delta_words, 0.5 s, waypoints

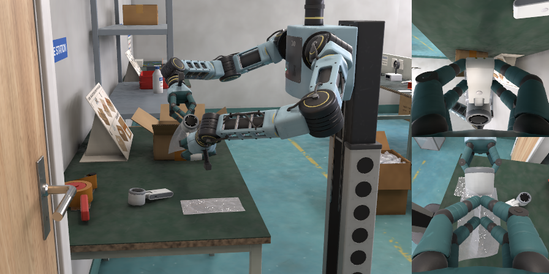R -73 337 1596, 22 64 -73, -96 0 -28, 0, tips 18 -6 131, 19 6 131, -19 7 132, -19 -8 132. L -37 421 1470, -23 53 81, -96 1 -28, 31, tips 18 23 130, 19 -24 130, -19 -25 131, -19 22 131. Base. Camera 1328, 0 25 97, 100 1 0

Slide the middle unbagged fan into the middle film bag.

R right 0t500514493i500480489m500478488r500522488 L right 5 up 40 near 16 tipnear 33 tipright 9 close 15t500472489i501546470m500547469r500455471 B500500500
